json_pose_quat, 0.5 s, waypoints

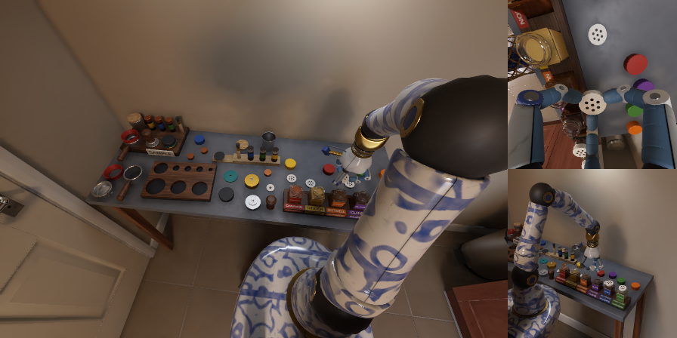R 430 -102 925, 1 0 -100, 74 -68 1, 33, tips 0 -25 131, 22 12 131, -21 12 131. Base. Camera 12 159 1519, 58 7 -81, 11 -99 0
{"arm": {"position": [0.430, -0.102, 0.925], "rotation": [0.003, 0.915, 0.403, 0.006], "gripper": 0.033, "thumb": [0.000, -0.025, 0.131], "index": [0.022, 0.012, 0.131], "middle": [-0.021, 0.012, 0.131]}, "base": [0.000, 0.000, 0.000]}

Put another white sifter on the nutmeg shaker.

{"arm": {"position": [0.381, -0.091, 0.994], "rotation": [0.003, 0.733, 0.680, 0.000], "gripper": 0.018, "thumb": [0.000, -0.021, 0.130], "index": [0.016, 0.010, 0.128], "middle": [-0.015, 0.009, 0.128]}}
